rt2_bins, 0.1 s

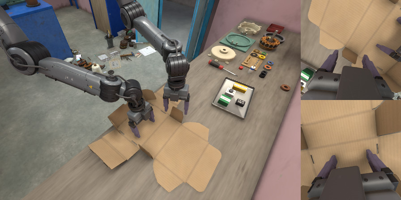R 580 -22 798, 28 2 -96, 6 -100 0, 94. L 649 110 867, 24 -9 -97, -89 -41 -18, 77. Base. Camera 827 -270 1409, -42 48 -77, 74 68 2

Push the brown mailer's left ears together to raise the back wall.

0 128 128 128 128 128 128 0 128 131 128 139 128 108 1 128 128 128
